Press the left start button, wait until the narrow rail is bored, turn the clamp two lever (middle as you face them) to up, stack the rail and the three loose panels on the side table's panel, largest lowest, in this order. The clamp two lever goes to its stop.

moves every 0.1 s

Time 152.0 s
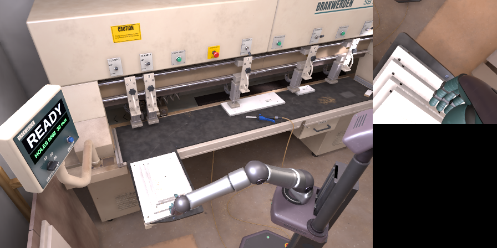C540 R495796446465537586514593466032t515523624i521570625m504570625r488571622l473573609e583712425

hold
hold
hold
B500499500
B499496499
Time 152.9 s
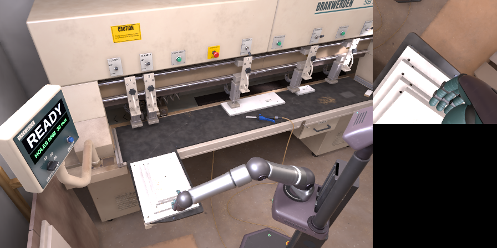C540 R499796454466537586514593465032t515523624i521570625m504570625r488571622l473573609e586711430

B496474492
B495470491
B495465490
B494462488
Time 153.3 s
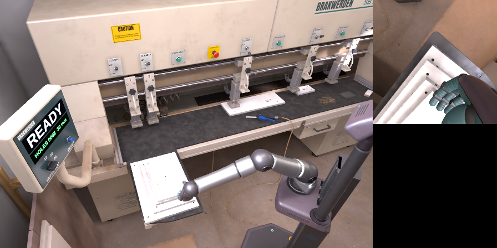C540 R506796467468537587513593465032t515523624i521570625m504570625r488571622l473573609e593711443

B493458486
B492454485
B492451485
B491448484
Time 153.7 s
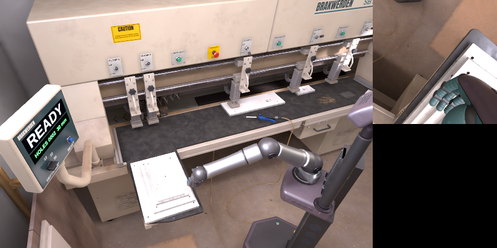C540 R520796493472537589511593464032t515523624i521570625m504570625r488571622l473573609e605711462

B490445482
B490441481
B490438481
B489436480
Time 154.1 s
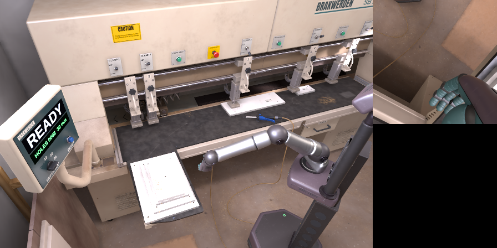C540 R536796518477537590510593464032t515523624i521570625m504570625r488571622l473573609e621711485

B488434479
B488432478
B488430478
B488429477
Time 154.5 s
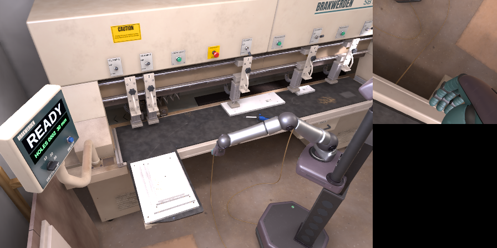C540 R562796554483537591507593463032t515523624i521570625m504570625r488571622l473573609e641711512

B487427477
B487426476
B487425476
B487425476
